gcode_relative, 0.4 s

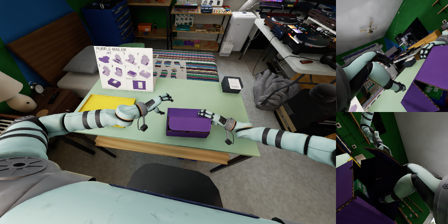R 443 -111 124, 36 75 -56, 7 58 81, 63, tips 13 2 105, 18 78 105, 4 77 105. L 426 81 202, 38 -56 -74, -64 41 -65, 64, tips 13 -1 105, 18 -77 105, 3 -77 105. Base. Head 10 52. Camera 93 13 640, 56 11 -82, 17 -98 -1

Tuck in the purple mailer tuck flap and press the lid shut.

T1 G91 G1 X0.0 Y0.0 Z0.0 A0.0 B0.0 C0.0 S62.1
T1 M100 (index) -0.1 0.4 1.0
T2 G91 G1 X-14.4 Y-14.5 Z13.1 A-1.2 B11.3 C9.8 S63.6
